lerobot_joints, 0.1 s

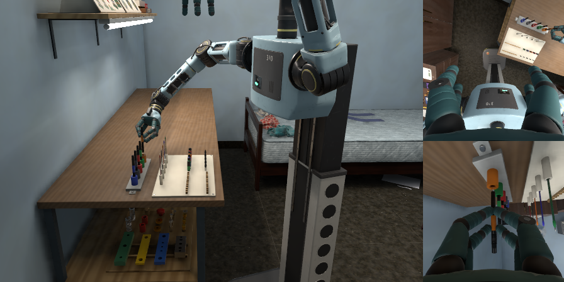R joints 89 79 -136 73 2 51 -32, 460 -432 113, 47 67 -58, -81 58 0, 0, tips 19 -7 130, 19 7 130, -19 11 132, -19 -11 132. L joints 162 6 -120 68 -19 107 -37, 348 17 620, 0 0 -100, 0 -100 0, 112, tips 19 66 131, 19 -66 131, -19 -66 131, -19 66 131. Torso joints 788. Base. Camera 635 983 614, -30 -89 -35, -95 32 0
{"right_j1.pos": 89.1, "right_j2.pos": 79.0, "right_j3.pos": -135.7, "right_j4.pos": 73.1, "right_j5.pos": 2.5, "right_j6.pos": 51.0, "right_j7.pos": -31.6, "right_grip.pos": 0, "right_thumb_x.pos": 18.6, "right_thumb_y.pos": -6.6, "right_thumb_z.pos": 130.4, "right_index_x.pos": 18.6, "right_index_y.pos": 6.7, "right_index_z.pos": 130.4, "right_middle_x.pos": -18.6, "right_middle_y.pos": 11.2, "right_middle_z.pos": 131.9, "right_ring_x.pos": -18.6, "right_ring_y.pos": -10.6, "right_ring_z.pos": 131.6, "left_j1.pos": 162.3, "left_j2.pos": 5.7, "left_j3.pos": -120.0, "left_j4.pos": 67.7, "left_j5.pos": -18.9, "left_j6.pos": 107.2, "left_j7.pos": -37.3, "left_grip.pos": 100, "left_thumb_x.pos": 18.6, "left_thumb_y.pos": 66.1, "left_thumb_z.pos": 131.0, "left_index_x.pos": 18.6, "left_index_y.pos": -66.1, "left_index_z.pos": 131.0, "left_middle_x.pos": -18.6, "left_middle_y.pos": -66.1, "left_middle_z.pos": 131.0, "left_ring_x.pos": -18.6, "left_ring_y.pos": 66.1, "left_ring_z.pos": 131.0, "t1.pos": 787.8, "forward.pos": 0.0, "left.pos": 0.0, "turn_left.pos": 0.0}

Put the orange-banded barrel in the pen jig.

{"right_j1.pos": 89.2, "right_j2.pos": 78.8, "right_j3.pos": -135.8, "right_j4.pos": 73.1, "right_j5.pos": 2.1, "right_j6.pos": 50.8, "right_j7.pos": -31.1, "right_grip.pos": 0, "right_thumb_x.pos": 18.6, "right_thumb_y.pos": -5.4, "right_thumb_z.pos": 130.4, "right_index_x.pos": 18.6, "right_index_y.pos": 3.4, "right_index_z.pos": 129.5, "right_middle_x.pos": -18.6, "right_middle_y.pos": 4.1, "right_middle_z.pos": 129.4, "right_ring_x.pos": -18.6, "right_ring_y.pos": -3.7, "right_ring_z.pos": 129.2, "left_j1.pos": 162.3, "left_j2.pos": 5.7, "left_j3.pos": -120.0, "left_j4.pos": 67.7, "left_j5.pos": -18.9, "left_j6.pos": 107.2, "left_j7.pos": -37.3, "left_grip.pos": 100, "left_thumb_x.pos": 18.6, "left_thumb_y.pos": 66.1, "left_thumb_z.pos": 131.0, "left_index_x.pos": 18.6, "left_index_y.pos": -66.1, "left_index_z.pos": 131.0, "left_middle_x.pos": -18.6, "left_middle_y.pos": -66.1, "left_middle_z.pos": 131.0, "left_ring_x.pos": -18.6, "left_ring_y.pos": 66.1, "left_ring_z.pos": 131.0, "t1.pos": 787.8, "forward.pos": 0.0, "left.pos": 0.0, "turn_left.pos": 0.0}
